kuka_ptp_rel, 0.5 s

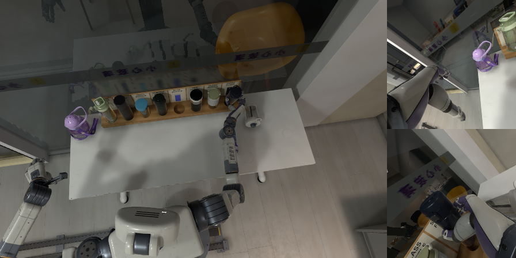R joints 5 25 14 85 127 27 -19, 610 -580 910, 100 -7 -5, -6 -100 5, 54, tips 15 13 124, 21 81 125, 4 82 125, -12 81 121, -27 77 110. L joints 65 91 -59 132 50 -70 62, 479 400 1050, 20 10 -97, -95 -24 -22, 96, tips 15 12 123, 21 -106 124, 4 -106 125, -13 -107 122, -28 -104 102. Torso joints 689. Base. Camera 42 -138 2177, 34 -12 -93, -34 -94 0

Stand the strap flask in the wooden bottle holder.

R: PTP_REL {A1 -0.52, A2 -0.99, A3 0.17, A4 -1.45, A5 -1.66, A6 -0.37, A7 1.00}
R: GRIP(39.0)
R: SET_thumb({thumb_x 1.6, thumb_y 0.1, thumb_z -0.1})
L: PTP_REL {A1 0.00, A2 -0.04, A3 0.01, A4 0.00, A5 -0.02, A6 -0.05, A7 0.01}
